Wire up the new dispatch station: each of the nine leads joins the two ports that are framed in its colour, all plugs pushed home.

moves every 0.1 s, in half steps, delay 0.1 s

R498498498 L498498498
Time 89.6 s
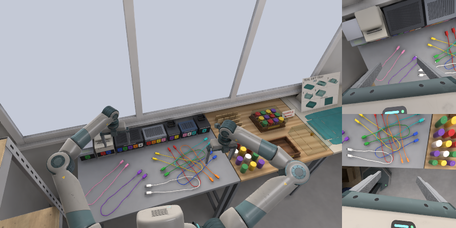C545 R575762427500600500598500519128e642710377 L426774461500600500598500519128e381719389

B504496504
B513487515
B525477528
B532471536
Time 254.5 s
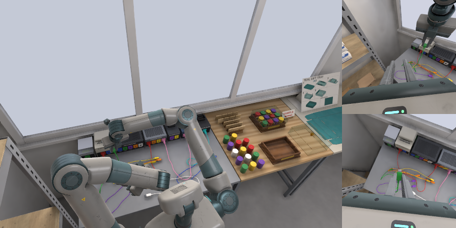C545 R427759440478595523585507552017e524696445 L445735383425558533541500591030e427652340

R519622580506526491500
R519620580507522495500
R519620582509518497500
R517622582508514501500
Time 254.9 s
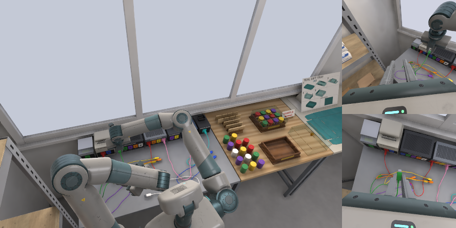C545 R430782455489595528593500537017e521707449 L445735383425558533541500591030e427652340

R515622580506510503500
R512622577506506503500
R504620574
R497612566e486576510
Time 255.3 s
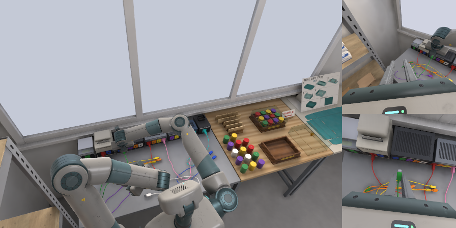C545 R432804470490594532595500530017e521721454 L445735383425558533541500591030e427652340

R493590552e483562503
R492564535502500502500e486552502
R495538519e490534500
R498520510e492524501
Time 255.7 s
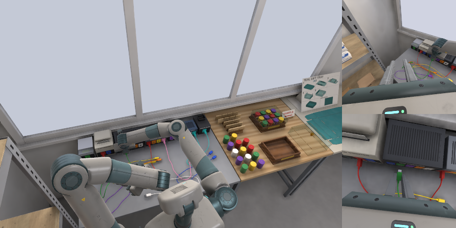C545 R431822480490594533596500530017e519733456 L445735383425558533541500591030e427652340

R499506504e494512499
hold
hold
hold
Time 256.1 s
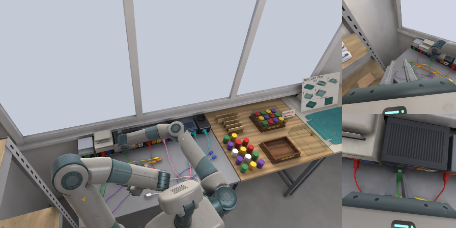C545 R430825482490594533596500530017e518735456 L445735383425558533541500591030e427652340

hold
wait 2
R500498500
R500498502
hold
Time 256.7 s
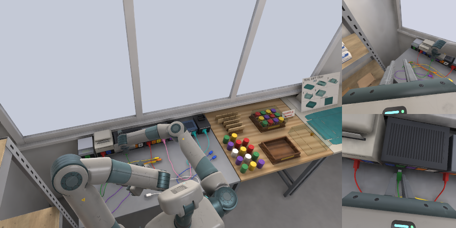C545 R430825482490594533596500530017e518735456 L445735383425558533541500591030e427652340

R502498500
hold
hold
R501498504
R500498510502500500500
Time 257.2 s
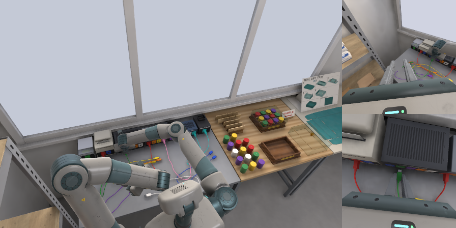C545 R430825482490594533596500530017e518735456 L445735383425558533541500591030e427652340

R498498514
R497498516
R495498517
R495498519
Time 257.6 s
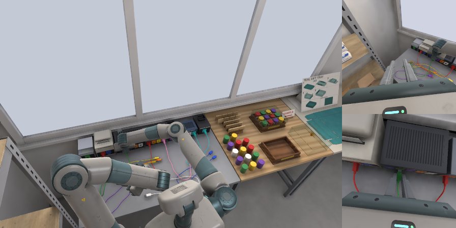C545 R429825485490594534596500530017e517736456 L445735383425558533541500591030e427652340

R494498521
R496498526
R495498528
R493498527
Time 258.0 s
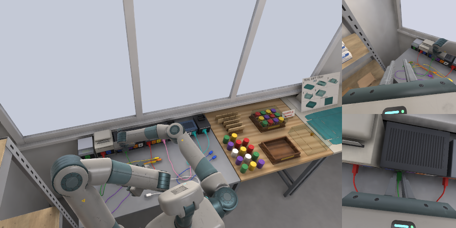C545 R429825487490594532595500530017e516738455 L446735382425557533541499591030e427652340

R496498522
hold
R500498514
R501498504 L500500502
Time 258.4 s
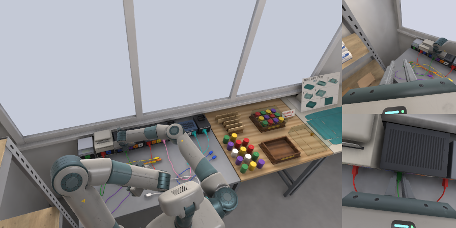C545 R429825487491594532596499529017e516738455 L446735382425557533541499591030e427652340

R502498500
R503498496
hold
hold
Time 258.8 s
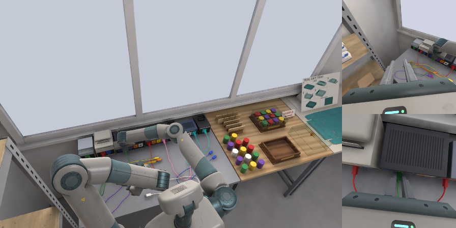C545 R429825487490594533596500529017e517737455 L445735383425558533540500591030e426652341

hold
hold
hold
R505498497
hold
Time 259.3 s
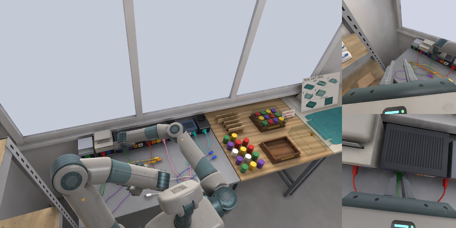C545 R429825487489593534596500529017e517737455 L445735383425558533541500591030e427652340

hold
R505498495500500500510
hold
R503496496
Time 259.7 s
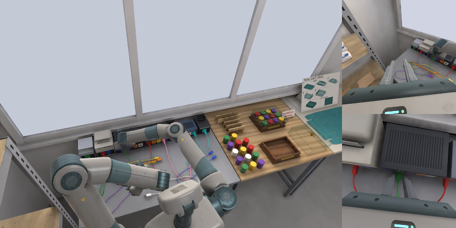C545 R429825486489593534596500530027e517737456 L445735383425558533541500591030e427652340

hold
R500496498
R503484494
R506466487500504500503
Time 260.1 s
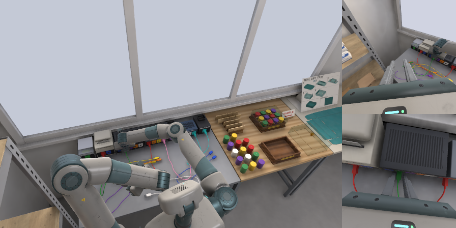C545 R429825486489593534596500530027e517737456 L445735383425558533541500591030e427652340

R517442472498522500500
R531430459496544499500
R551440448492566499500
R569464440492580501500
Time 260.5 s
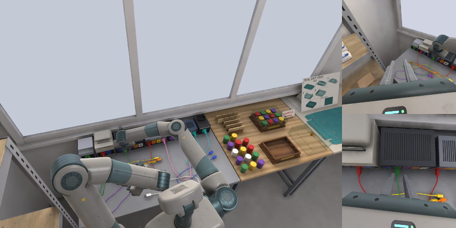C545 R434814480497594534600501507030e518728455 L445735382425558533540500591030e427652340

R582488437490588500500
R584502437490590500500e515486505
R581514439489588502500e519496509
R575522441491582503500e522502512
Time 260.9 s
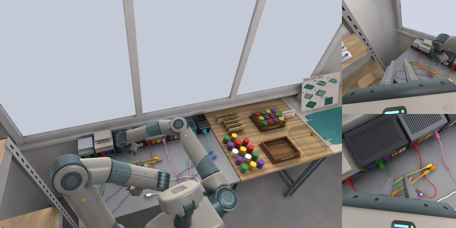C545 R447813470511596527592501460030e520725455 L445735383425558533540500591030e427652340

R559524453493562503500
R540520466496540501500
R521512481498520500500
hold
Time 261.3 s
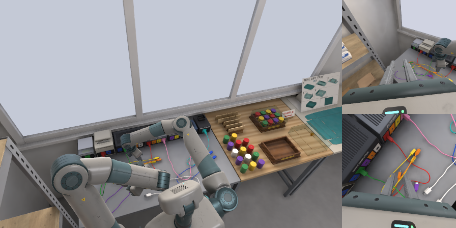C545 R457818463518597518570500429030e525725458 L445735383425558533541500591030e427652340

hold
hold
hold
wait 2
R500500500
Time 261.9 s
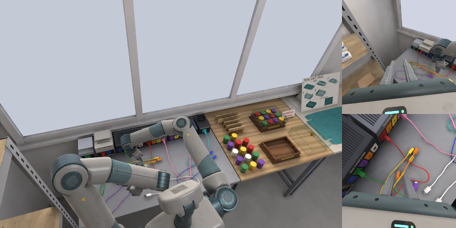C545 R457818462518597517570500429030e525725458 L445735383425558533541500591030e427652340

hold
hold
hold
R509500506500500500490
R518502515500502500500
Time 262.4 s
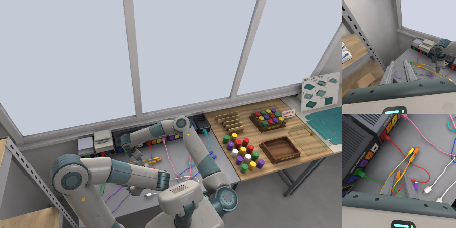C545 R457818463518597517570500429030e525726458 L445735383425558533541500591030e427652340

R530514527
R539528535502502500500
R536548530502504500500
R523558520
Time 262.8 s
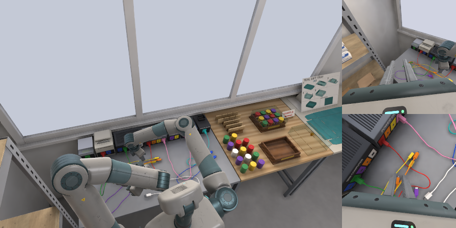C545 R462822468519597518569500428020e529727460 L445735383425558533541500591030e427652340

R509554508
R504540503
R500522498
R500512498
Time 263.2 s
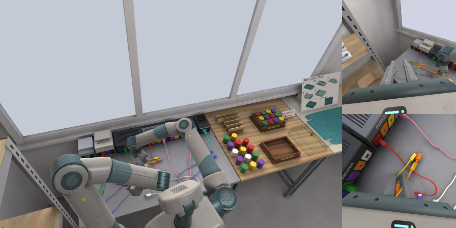C545 R464831470519597518568500427020e530733461 L445735383425558533541500591030e427652340

R499504496
R495500493
R490498488
R485498483
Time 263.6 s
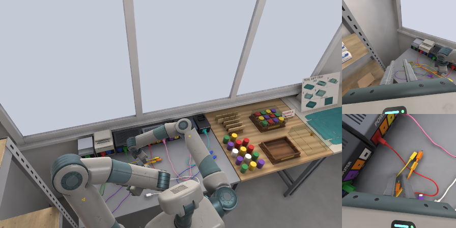C545 R463832469519597518568500427020e529734461 L445735383425558533541500591030e427652340

R479498478
R478498476
R478498476
R479498480
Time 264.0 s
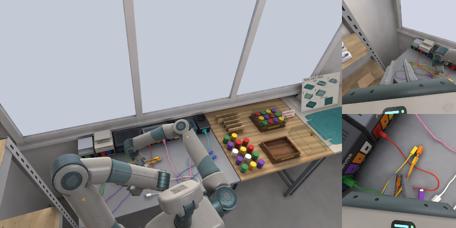C545 R459832465519597518568500427020e525735459 L445735383425558533540500591030e427652340

R485498483
R490498488
hold
hold
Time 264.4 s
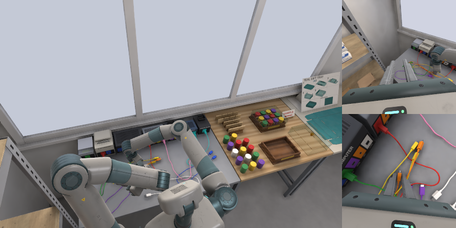C545 R457832463519597518568500427020e523735458 L445735383425558533541500591030e427652340

hold
hold
hold
R500498498500500500480
hold
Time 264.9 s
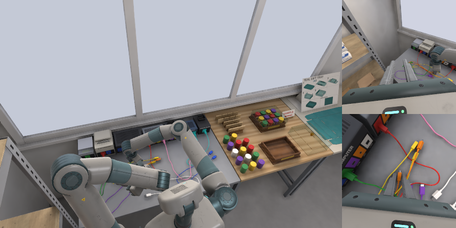C545 R456832463519597518568500427020e522735458 L445735383425558533541500591030e427652340

hold
hold
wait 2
R502484498
R502468498500496500500
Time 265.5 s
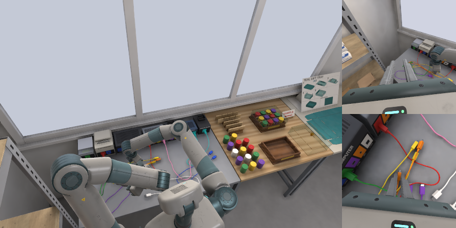C545 R456832463519597518568500427012e522735458 L445735383425558533541500591030e427652340

R502446500500480500500e510464500
R500430502500460500500e522452502
R498420510500440500500e532446503
R495420519498426500500
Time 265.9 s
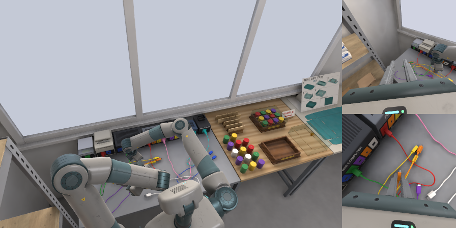C545 R456822463515597521579500439012e526726458 L445735383425558533540500591030e427652340

R489436541498420500500
R482458558498416500500
R478490571500416500500
R478516573500418500500
